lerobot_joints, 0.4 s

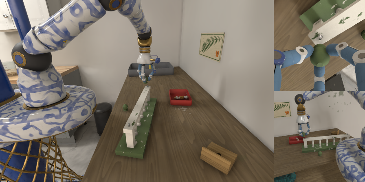R joints 7 57 67 97 -57 67 -118, 452 288 154, -1 0 -100, -97 -24 1, 24, tips 0 -19 145, 18 10 146, -18 10 146. Torso joints 582. Base. Camera 448 -472 391, -6 92 -38, 100 4 -6
{"j1.pos": 7.2, "j2.pos": 57.3, "j3.pos": 67.5, "j4.pos": 97.1, "j5.pos": -56.9, "j6.pos": 67.1, "j7.pos": -117.9, "grip.pos": 17, "thumb_x.pos": 0.0, "thumb_y.pos": -18.7, "thumb_z.pos": 145.5, "index_x.pos": 17.8, "index_y.pos": 10.0, "index_z.pos": 145.9, "middle_x.pos": -18.2, "middle_y.pos": 10.4, "middle_z.pos": 145.7, "t1.pos": 582.0, "forward.pos": 0.0, "left.pos": 0.0, "turn_left.pos": 0.0}

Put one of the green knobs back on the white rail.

{"j1.pos": 8.6, "j2.pos": 58.1, "j3.pos": 66.5, "j4.pos": 97.0, "j5.pos": -57.6, "j6.pos": 66.3, "j7.pos": -119.5, "grip.pos": 7, "thumb_x.pos": 0.0, "thumb_y.pos": -8.1, "thumb_z.pos": 140.3, "index_x.pos": 2.8, "index_y.pos": 1.5, "index_z.pos": 137.8, "middle_x.pos": -3.0, "middle_y.pos": 2.0, "middle_z.pos": 137.6, "t1.pos": 582.0, "forward.pos": 0.0, "left.pos": 0.0, "turn_left.pos": 0.0}
